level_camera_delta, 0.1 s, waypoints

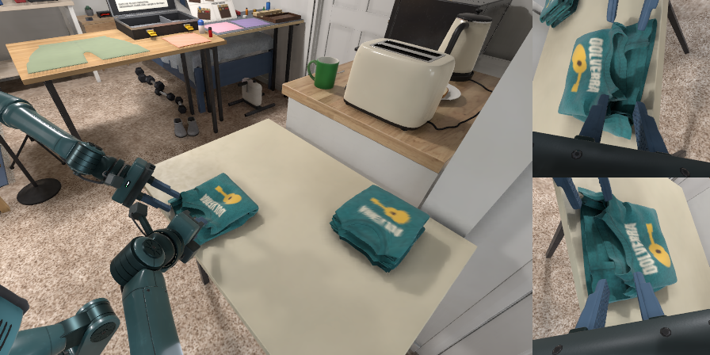R -145 507 383, 19 61 77, 57 -71 42, 32. L -232 514 476, 80 60 -5, -56 71 -42, 32. Base. Camera 553, 2 67 74, 100 -3 0

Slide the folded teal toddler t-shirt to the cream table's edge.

R501505503500498501500 L502504502500501501500 B499500500
